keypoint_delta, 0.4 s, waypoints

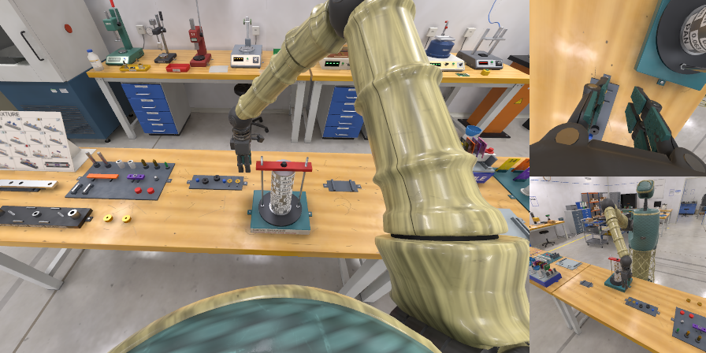R -86 624 669, 0 100 -2, -3 -2 -100, 40. Base. Head -15 46. Camera 782, 0 72 69, 100 0 0

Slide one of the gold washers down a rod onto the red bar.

R468594530499500502499501502 B500500500
